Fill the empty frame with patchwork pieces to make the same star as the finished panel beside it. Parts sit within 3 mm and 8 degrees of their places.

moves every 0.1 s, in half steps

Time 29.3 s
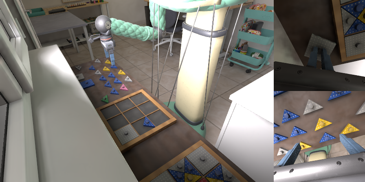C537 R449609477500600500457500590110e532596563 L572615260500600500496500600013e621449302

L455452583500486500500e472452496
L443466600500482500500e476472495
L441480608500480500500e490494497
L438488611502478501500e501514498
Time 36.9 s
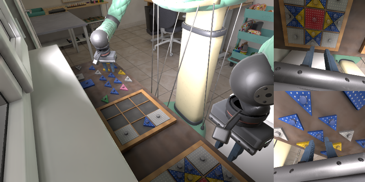C537 R451615457504597526401500515028e447572569 L549594309500600500457500590029e615431303

R501506502e491496495
R501516502e485490495
R499520502498500499500e480488496
R499520502e481488494
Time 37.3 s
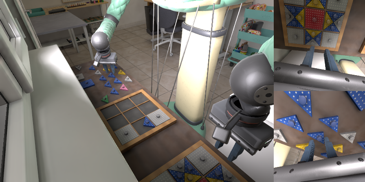C537 R451618457504597526401500515028e445571569 L549594309500600500457500590029e615431303

R499514502e479488494
R501508502e479488492
Re486492492
hold
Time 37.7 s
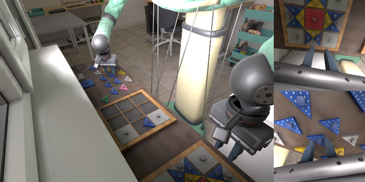C537 R451621457504597525401500515028e441568570 L549594309500600500457500590029e615431303

hold
R501498502500500500471
hold
hold
hold
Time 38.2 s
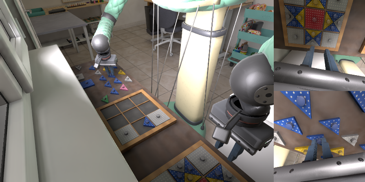C537 R451621457504597525401500515012e441568570 L549594309500600500457500590029e615431303

hold
hold
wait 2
R499486502e478484491
R502470501e458468486
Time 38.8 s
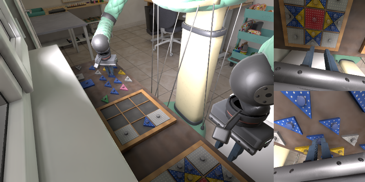C537 R451620457504597525401500515011e440567569 L549594309500600500457500590029e615431303

R507452490500506500500e443460473
R520444475501516498500e440462455
R538446449501530498500e442468429
R557454425500542500500e449472404
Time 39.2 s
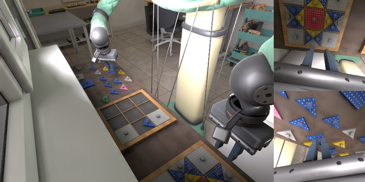C537 R455610451507597525403500526011e428559562 L549594309500600500457500590029e615431303

R568468410500550500500e452472386
R573482403499554498500e460472382
R576490399499556498500e495502388
R577492395498558499500e536536398
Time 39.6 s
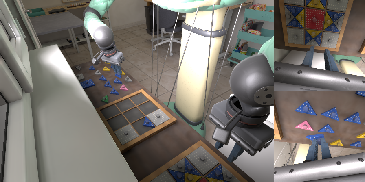C537 R469606431515597521420500560011e421555539 L549594308500600500457500590029e615431303

R579494396498560499500e561556405
R574496399500558500500
R575500395500558500500
R572504396498556501500
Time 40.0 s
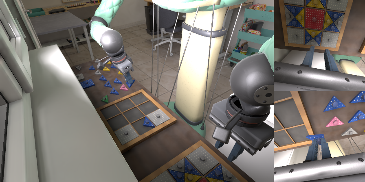C537 R485605408523596513452499588011e434567521 L549594309500600500457500590029e615431303

R572508396498558501500
R572512398498558501500e583538418
R569518401498554501500e581530422
R560520411498548501500e579526431
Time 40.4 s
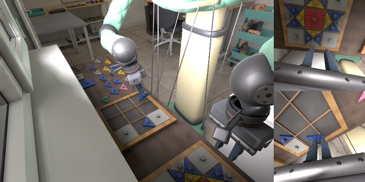C537 R500608386526597503491499600011e451575505 L549594309500600500457500590029e615431303

R543518438498536499500e560518451
R528514462498524499500
R511508484
R503506497
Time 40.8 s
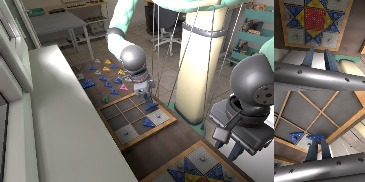C537 R506612376526596498510500600011e460578499 L549594309500600500457500590029e615431303

hold
hold
hold
R501506502
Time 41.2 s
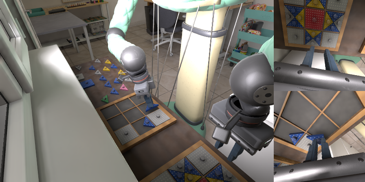C537 R506612376526597497509500600011e460578499 L549594309500600500457500590029e615431303

R503516503
R501520504
R499518502
R500512500
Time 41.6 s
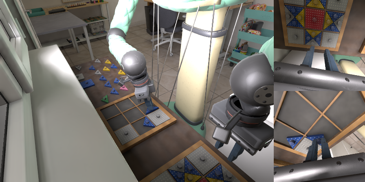C537 R506617376526596497509500600011e461579499 L549594309500600500457500590029e615431303

R502504501
R502500501
R501502502
hold
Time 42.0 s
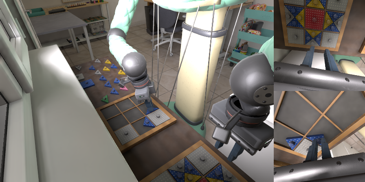C537 R506618376526597497509500600011e461579499 L549594309500600500457500590029e615431303

hold
R501498502500500500510
R501498502500500500508
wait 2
R499496502
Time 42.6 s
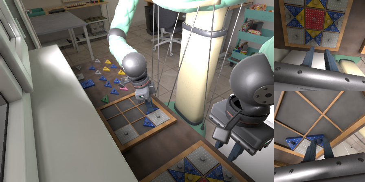C537 R506618376526597498509500600019e461579499 L549594309500600500457500590029e615431303

R499494502
hold
R501488502
R499480504
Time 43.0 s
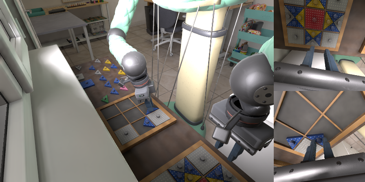C537 R506617376526597498509500600019e461579499 L549594309500600500457500590029e615431303

R490470512499500502500
R476464524501498504509
R452466544502496509500e456484521
R427470564500494513500e440480541
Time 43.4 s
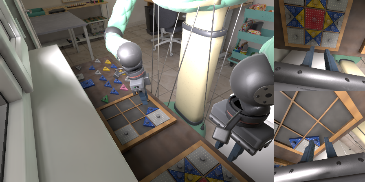C537 R499610382522598498507500600028e456578502 L549594309500600500457500590029e615431303

R410480578500494515500e432476559
R404490584500492515500e434474568
R404502584502492515500e439474572
R405510582502492515500e445474573
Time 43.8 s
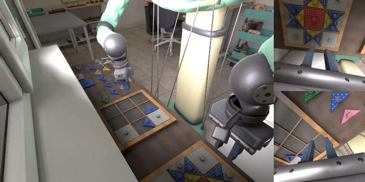C537 R479609400511599499502500600028e442573519 L549594309500600500457500590029e615431303

R407518581502494515500e450472577
R411524576500494515500e457472575
R430524561499494512500e468478557
R449522545500496508500
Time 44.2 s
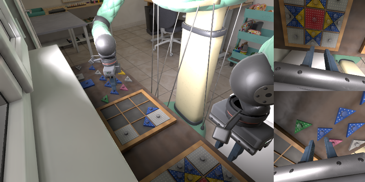C537 R462614414502600500497501600028e433567536 L549594309500600500457500590029e615431303

R474512524501498504500
R491506510
hold
hold
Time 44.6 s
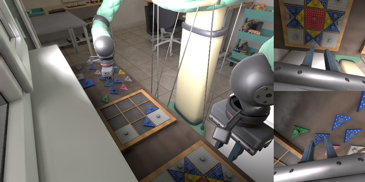C537 R460616416500600500497500600028e432567539 L549594309500600500457500590029e615431303

hold
hold
R501506502
R501516502
R503520503
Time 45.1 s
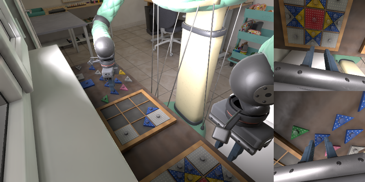C537 R460618416500600500497500600028e433567539 L549594309500600500457500590029e615431303

R501520502
R501514502
R499508502
hold
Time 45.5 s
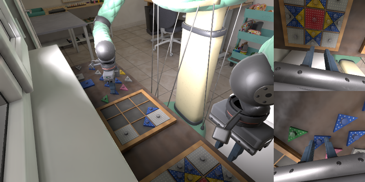C537 R460621416500600500497500600028e434568539 L549594309500600500457500590029e615431303

hold
R501496502499500502471
hold
hold
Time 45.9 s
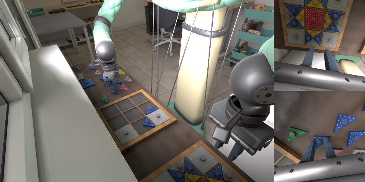C537 R460621416500600500497500600014e434568539 L549594309500600500457500590029e615431303

hold
hold
hold
R501484502
R502470499
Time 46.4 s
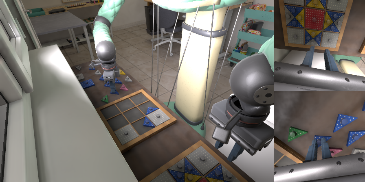C537 R460621416500600500497500600012e434568539 L549594309500600500457500590029e615431303

R512452489e490492472
R524444474e493494452
R547450447500498500500e509502421
R569464422e525510395
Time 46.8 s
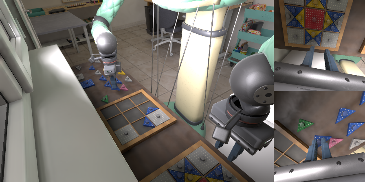C537 R465611409500600500497500600012e433567531 L549594309500600500457500590029e615431303

R579486409500498500500e536514384
R577506410e544514392
R557516433e538512420
R534516462498498499500
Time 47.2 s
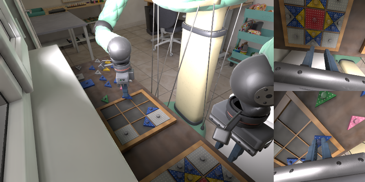C537 R480611391500600501496499600012e441570511 L549594308500600500457499590029e615431303

R515510486
R504504499
hold
hold
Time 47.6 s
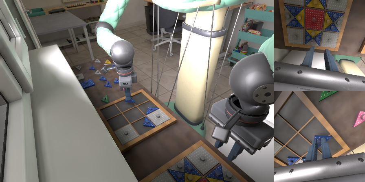C537 R482613389500600500495500600012e443571509 L549594309500600500457500590029e615431303

hold
hold
hold
R499506502
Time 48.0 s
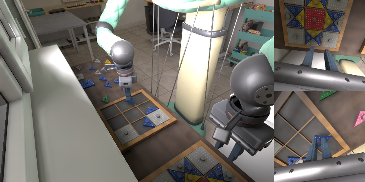C537 R482613389500600500495500600012e443571509 L549594309500600500457500590029e615431303

R499516502
R501520502
R501518502
R501512502
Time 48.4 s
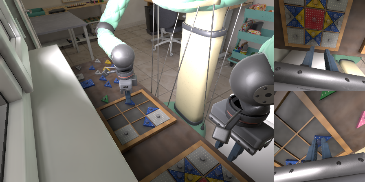C537 R482617389500600500495500600012e444572509 L549594309500600500457500590029e615431303

R503506503
R503502503
hold
R501500502
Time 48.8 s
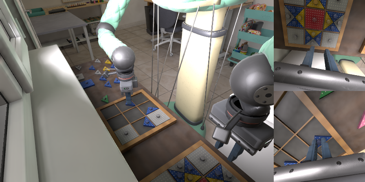C537 R482618389500600500495500600012e444572509 L549594309500600500457500590029e615431303

hold
hold
R501498502500500500510
R501498502500500500507
hold
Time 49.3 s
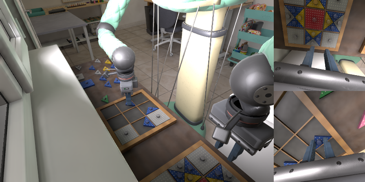C537 R482619389500600500495500600022e444572509 L549594309500600500457500590029e615431303

R499496502
hold
hold
R501490502
R501484502
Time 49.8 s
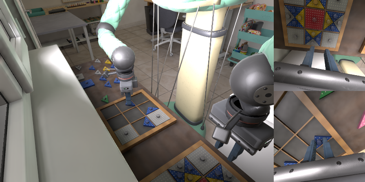C537 R482618389500600500495500600019e444572509 L549594309500600500457500590029e615431303

R498474508500496500500
R489466517500488500500
R472462538500472500509e453468517
R455466560500454500500e430454540
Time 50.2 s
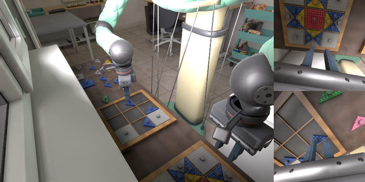C537 R480612392500600500485500599019e439569512 L549594309500600500457500590029e615431303

R441474579500440500500e420444560
R434484589500432500500e418440574
R431494594500428500500e422434581
R431506594500426500500e430434582
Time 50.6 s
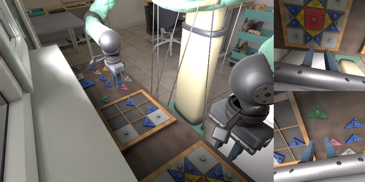C537 R466609410500600499441500581028e422556529 L549594309500600500457500590029e615431303

R434514591502428501500e441436579
R434522589502430501500e448438578
R446522576501442498500e462448564
R458522557501456498500
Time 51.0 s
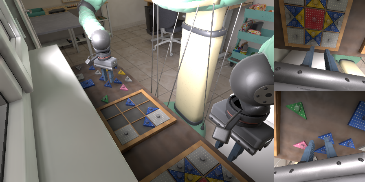C537 R453613428500600500410500544028e412544546 L549594309500600500457500590029e615431303

R474516538500470500500
R489510517
hold
R501500502500500500500
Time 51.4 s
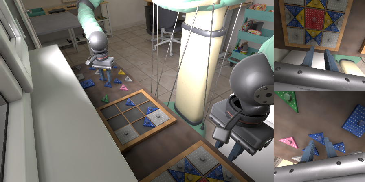C537 R450616433500600500405500531028e410541551 L549594309500600500457500590029e615431303

R501498502
hold
hold
R499506502
